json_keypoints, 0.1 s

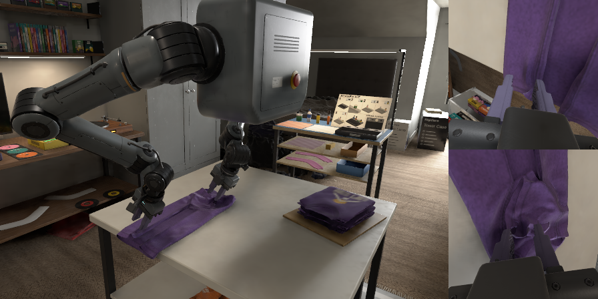R 250 -152 65, 50 0 -87, 87 0 50, 31. L 323 147 53, 50 0 -87, -87 0 -50, 31. Base. Camera -444 726 577, 57 -77 -29, -80 -60 1
{"right": {"points": [190.0, -151.9, 168.8, 227.8, -152.4, 52.2, 271.7, -152.4, 77.4]}, "left": {"points": [263.6, 147.1, 157.3, 301.3, 147.3, 40.7, 345.2, 147.4, 65.8]}, "base": [0.0, 0.0, 0.000]}

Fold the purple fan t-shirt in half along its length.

{"right": {"points": [189.9, -151.8, 169.2, 227.6, -152.1, 52.5, 271.5, -152.2, 77.7]}, "left": {"points": [263.1, 147.2, 157.2, 301.0, 147.3, 40.6, 344.8, 147.5, 65.8]}}
